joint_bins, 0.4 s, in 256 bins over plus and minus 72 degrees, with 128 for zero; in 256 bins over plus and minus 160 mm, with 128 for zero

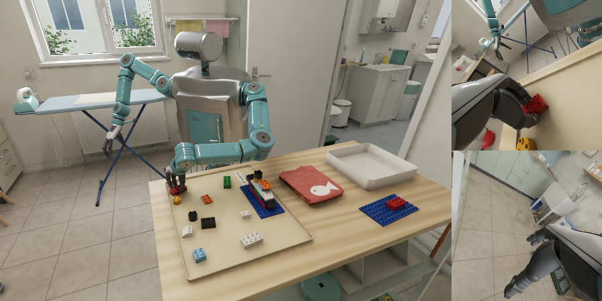R joints 48 117 -84 131 10 -14 82, 322 -467 -4, 0 0 -100, 100 0 0, 96, tips 15 -12 123, 21 106 124, 4 106 125. L joints 78 26 -68 81 99 -78 -64, 511 62 25, 0 0 -100, 37 93 0, 29, tips 15 -23 125, 21 -68 125, 4 -67 126. Torso joints 196. Base. Camera 1133 554 604, -80 -36 -47, -40 92 -1

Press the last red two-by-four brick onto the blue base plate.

128 128 128 128 128 128 128 255 128 128 128 128 128 128 128 128 128 129 128 128 129 128 127 129 31 129 112 123 128 137 125 128 131 126 128 128 128 128
